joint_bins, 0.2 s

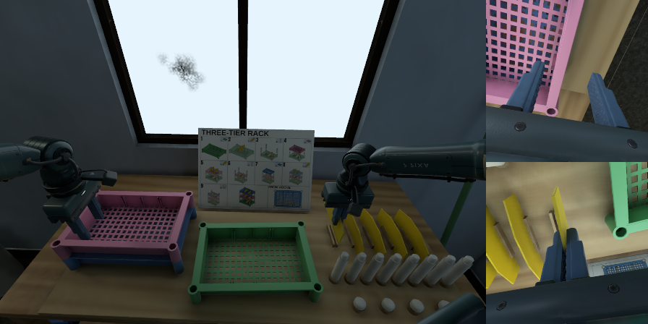R joints 93 73 -121 96 -92 62 -134, 409 -433 155, 1 1 -100, 39 92 1, 2. L joints 98 21 -124 63 -68 66 -77, 581 175 215, 0 0 -100, -92 39 0, 50. Torso joints 491. Base. Head -22 37. Camera 110 -32 673, 75 -29 -60, -37 -93 0

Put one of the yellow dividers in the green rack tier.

138 125 134 149 125 144 150 1 128 128 128 128 128 128 128 117 128 128 128 128 128 128
